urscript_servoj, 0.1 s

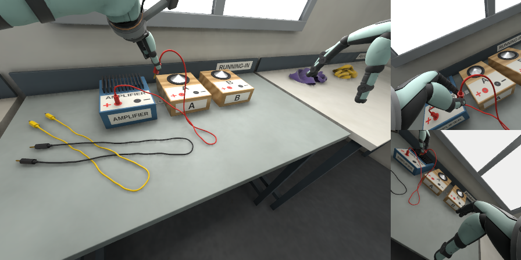R joints 22 107 48 111 144 -121 79, 430 -361 260, 0 0 -100, 100 0 0, 81, tips 13 -10 103, 18 89 104, 3 90 105. L joints 131 38 -78 72 106 -85 112, 663 -54 208, 7 -40 -92, -98 -21 1, 2, tips 13 -30 105, 13 -50 106, 5 -38 53. Torso joints 102. Base. Head -17 25. Camera 257 -29 360, 67 -26 -69, -28 -96 10
servoj([0.3773, 1.8675, 0.8355, 1.9371, 2.5208, -2.1091, 1.3712]) # right
rq_move(0) # right
set_thumb([0.013, -0.010, 0.103]) # right
set_index([0.018, 0.089, 0.104]) # right
set_middle([0.003, 0.090, 0.105]) # right
servoj([2.2897, 0.6631, -1.3684, 1.2577, 1.8453, -1.4831, 1.9546]) # left
rq_move(250) # left
set_thumb([0.013, -0.030, 0.105]) # left
set_index([0.013, -0.050, 0.106]) # left
set_middle([0.005, -0.038, 0.053]) # left
set_torso([0.102])
set_base([0.000, 0.000, 0.0000])
set_head([-0.2977, 0.4394])

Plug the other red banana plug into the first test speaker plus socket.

servoj([2.2326, 0.5434, -1.3444, 1.0939, 1.7069, -1.3145, 1.9528]) # left
rq_move(255) # left
set_thumb([0.015, -0.048, 0.098]) # left
set_index([0.016, -0.031, 0.099]) # left
set_middle([0.005, -0.038, 0.054]) # left
set_base([0.000, 0.000, -0.0003])
